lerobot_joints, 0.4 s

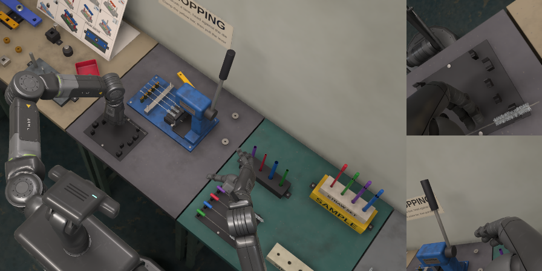R joints 45 50 -21 130 -118 68 -94, 444 -124 387, 17 82 -55, 98 -17 5, 96, tips 15 -12 123, 21 106 124, 4 106 125, -13 107 122, -28 104 102. L joints 94 52 -124 83 -80 61 35, 491 377 57, 56 6 -83, 82 12 56, 15, tips 15 -32 124, 24 -62 125, 6 -62 125, -10 -40 66, -22 -39 60. Torso joints 347. Base. Camera -132 -425 1799, 38 26 -89, 63 -78 5
{"right_j1.pos": 44.8, "right_j2.pos": 49.6, "right_j3.pos": -20.7, "right_j4.pos": 130.1, "right_j5.pos": -118.1, "right_j6.pos": 68.2, "right_j7.pos": -94.3, "right_grip.pos": 100, "right_thumb_x.pos": 14.9, "right_thumb_y.pos": -12.0, "right_thumb_z.pos": 123.1, "right_index_x.pos": 21.1, "right_index_y.pos": 105.6, "right_index_z.pos": 124.2, "right_middle_x.pos": 3.9, "right_middle_y.pos": 106.3, "right_middle_z.pos": 125.3, "right_ring_x.pos": -12.5, "right_ring_y.pos": 106.7, "right_ring_z.pos": 121.6, "right_little_x.pos": -28.1, "right_little_y.pos": 104.4, "right_little_z.pos": 102.2, "left_j1.pos": 94.4, "left_j2.pos": 52.2, "left_j3.pos": -123.6, "left_j4.pos": 83.1, "left_j5.pos": -80.3, "left_j6.pos": 61.3, "left_j7.pos": 34.7, "left_grip.pos": 16, "left_thumb_x.pos": 15.2, "left_thumb_y.pos": -31.7, "left_thumb_z.pos": 124.3, "left_index_x.pos": 23.8, "left_index_y.pos": -61.7, "left_index_z.pos": 125.2, "left_middle_x.pos": 6.0, "left_middle_y.pos": -61.8, "left_middle_z.pos": 125.4, "left_ring_x.pos": -9.7, "left_ring_y.pos": -40.2, "left_ring_z.pos": 65.7, "left_little_x.pos": -21.7, "left_little_y.pos": -39.2, "left_little_z.pos": 59.6, "t1.pos": 346.9, "forward.pos": 0.0, "left.pos": 0.0, "turn_left.pos": 0.0}

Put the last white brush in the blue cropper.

{"right_j1.pos": 45.1, "right_j2.pos": 49.6, "right_j3.pos": -20.7, "right_j4.pos": 130.1, "right_j5.pos": -118.0, "right_j6.pos": 68.4, "right_j7.pos": -94.3, "right_grip.pos": 100, "right_thumb_x.pos": 14.9, "right_thumb_y.pos": -12.0, "right_thumb_z.pos": 123.1, "right_index_x.pos": 21.1, "right_index_y.pos": 105.6, "right_index_z.pos": 124.2, "right_middle_x.pos": 3.9, "right_middle_y.pos": 106.3, "right_middle_z.pos": 125.3, "right_ring_x.pos": -12.6, "right_ring_y.pos": 106.7, "right_ring_z.pos": 121.6, "right_little_x.pos": -28.2, "right_little_y.pos": 104.3, "right_little_z.pos": 102.2, "left_j1.pos": 91.0, "left_j2.pos": 54.4, "left_j3.pos": -122.0, "left_j4.pos": 85.6, "left_j5.pos": -87.1, "left_j6.pos": 58.2, "left_j7.pos": 30.4, "left_grip.pos": 16, "left_thumb_x.pos": 15.3, "left_thumb_y.pos": -31.9, "left_thumb_z.pos": 124.3, "left_index_x.pos": 23.8, "left_index_y.pos": -61.3, "left_index_z.pos": 125.3, "left_middle_x.pos": 6.0, "left_middle_y.pos": -61.8, "left_middle_z.pos": 125.4, "left_ring_x.pos": -9.8, "left_ring_y.pos": -40.3, "left_ring_z.pos": 64.9, "left_little_x.pos": -21.6, "left_little_y.pos": -39.2, "left_little_z.pos": 59.7, "t1.pos": 345.7, "forward.pos": 0.0, "left.pos": 0.0, "turn_left.pos": 0.0}
